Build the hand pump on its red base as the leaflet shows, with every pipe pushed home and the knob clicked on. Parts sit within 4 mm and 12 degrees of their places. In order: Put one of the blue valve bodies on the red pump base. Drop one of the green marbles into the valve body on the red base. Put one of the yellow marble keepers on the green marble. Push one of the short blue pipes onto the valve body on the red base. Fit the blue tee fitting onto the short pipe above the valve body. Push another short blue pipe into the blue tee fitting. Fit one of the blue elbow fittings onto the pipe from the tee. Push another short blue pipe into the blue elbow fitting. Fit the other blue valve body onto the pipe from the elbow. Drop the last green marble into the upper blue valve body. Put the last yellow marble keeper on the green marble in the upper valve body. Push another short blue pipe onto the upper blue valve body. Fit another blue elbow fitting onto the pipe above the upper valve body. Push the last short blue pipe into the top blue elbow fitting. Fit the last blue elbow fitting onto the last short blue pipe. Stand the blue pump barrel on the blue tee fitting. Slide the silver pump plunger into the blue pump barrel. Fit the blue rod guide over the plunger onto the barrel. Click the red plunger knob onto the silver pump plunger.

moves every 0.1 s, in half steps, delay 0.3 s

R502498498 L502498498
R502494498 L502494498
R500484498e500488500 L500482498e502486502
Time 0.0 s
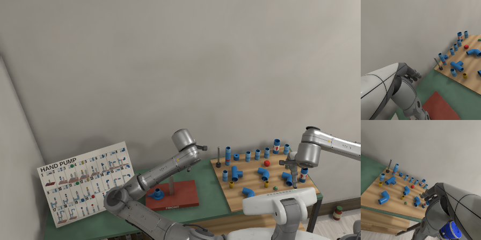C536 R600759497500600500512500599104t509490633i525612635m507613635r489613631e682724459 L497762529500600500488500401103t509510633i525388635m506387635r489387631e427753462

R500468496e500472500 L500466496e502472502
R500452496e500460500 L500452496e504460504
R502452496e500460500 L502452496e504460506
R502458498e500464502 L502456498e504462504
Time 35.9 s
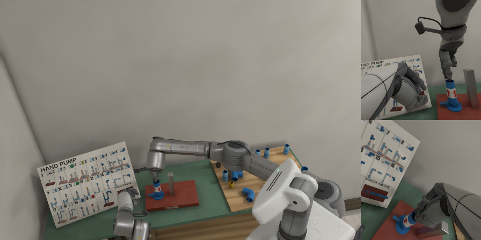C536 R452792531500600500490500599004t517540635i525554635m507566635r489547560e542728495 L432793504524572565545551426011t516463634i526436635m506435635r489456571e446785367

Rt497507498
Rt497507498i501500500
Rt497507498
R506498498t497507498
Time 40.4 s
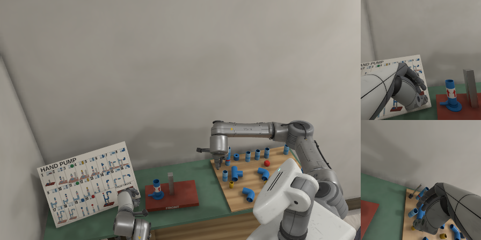C536 R533783541500600500528500596031t515527635i526575636m506574635r489544572e615723515 L432793504524572565545551426011t516463634i526436635m506435635r489456571e446785367

R526586501500508498500
R512568498500506500500
R504544498
R502522498
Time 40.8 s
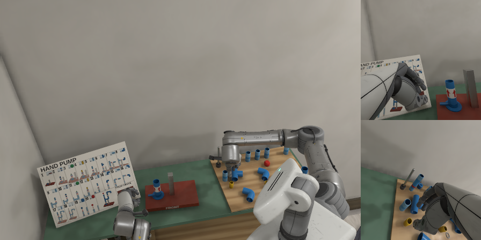C536 R546801543500600500536500593031t515527635i526575636m506574635r489544572e621731513 L432793504524573565545551426011t516463634i526436635m506435635r489456571e446785367

R500508496
R500502496
hold
hold
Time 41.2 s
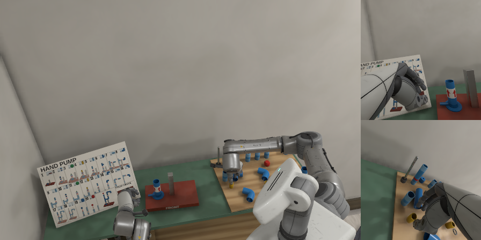C536 R547810543500600500538500593031t515527635i526575636m506574635r489544572e621734512 L432793504524573565545551426011t516463634i526436635m506435635r489456571e446785368

hold
hold
hold
R498496498
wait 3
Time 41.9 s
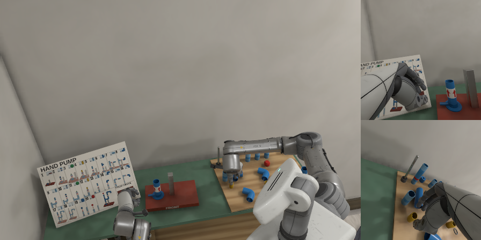C536 R547810543500600500538500593031t515527635i526575636m506574635r489544572e621735512 L432793504524573565545551426011t516463634i526436635m506435635r489456571e446785368

R496508498
R494516498
R496522498 L500498498
R500522500
R500514498
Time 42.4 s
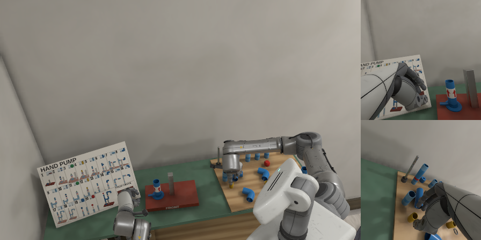C536 R546812543500600500537500593031t515527635i526575636m506574635r489544572e619736512 L432793504524573565545551426011t516463634i526436635m506435635r489456571e446785367

R500504498
hold
R500498498
hold
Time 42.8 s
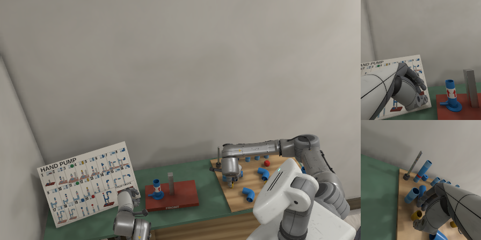C536 R545816543500600500538500593031t515527635i526575636m506574635r489544572e619737512 L432793504524573565545551426011t516463634i526436635m506435635r489456571e446785368

hold
Rt501506500i500495500m500497500
Rt501508500i500493500m500495500
hold
Rt501506500i500493500m500495500
Rt501505500i500493500m500495500
Rt501505500i500493500m500495500
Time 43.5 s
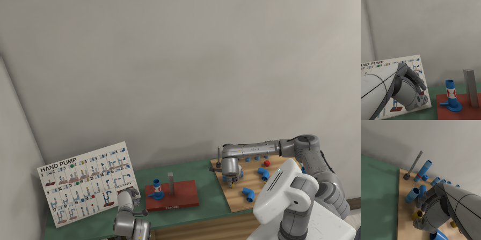C536 R545816543500600500538500593021t516532635i526569636m506570635r489544572e619738511 L432793504524573565545551426011t516463634i526436635m506435635r489456571e446785368

Rt500503499i499497499m500499500
Rt501508497i499497498m500499498r500500497
Rt501508497
Rt501510498i499495499m500496499r500500497
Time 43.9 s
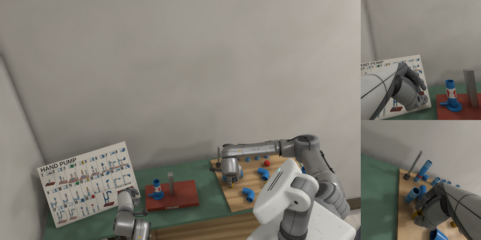C536 R545816543500600500538500593014t516535635i526564637m506567636r489544572e619737512 L432793504524573565545551426011t516463634i526436635m506435635r489456571e446785368

R500490498t501508499i499494499r500500497
R500478498
R496462498t501508498r500500497
R488448496
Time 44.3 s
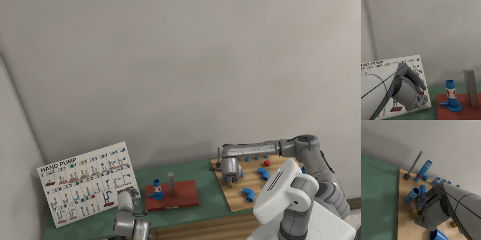C536 R545816543500600500538500593013t516536635i526565636m507567635r489544568e619737512 L432793504524573565545551426011t516463634i526436635m506435635r489456571e446785368

R474432495t501509497r500501498
R454420493e462480511
R434416490
R422420488500502500500
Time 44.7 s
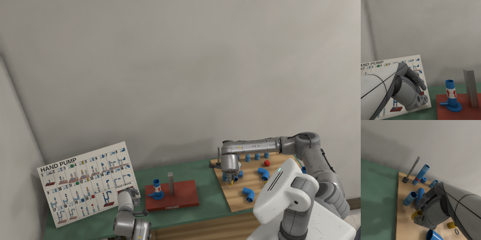C536 R544809543500600500538500593013t516536635i526564636m507566636r489544565e619734512 L432793504524573565545551426011t516463634i526436635m506435635r489456571e446785368

R414424488e410460512
R410430486e408448509
R408434485e400446503
R408438485e402450497
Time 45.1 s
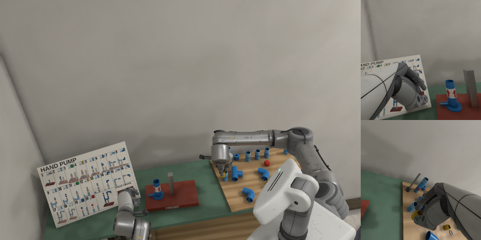C536 R530790541499600500538500592013t516536635i526564636m507567636r489545564e604726515 L432793504524573565545551426011t516463634i526436635m506435635r489456571e446785368

R404440485e396448489
R402446487500502500500e396458483
R400448487
R398456485
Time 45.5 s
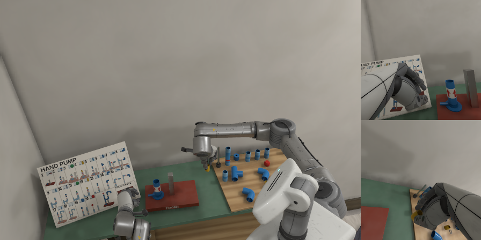C536 R510777539500600500539500592013t516536635i526564636m507567636r489545564e584715515 L432793504524572565545551426011t516463634i526436635m506435635r489456571e446786367

R396460485
R394466483
R394480483502500502500
R392494485502502502500
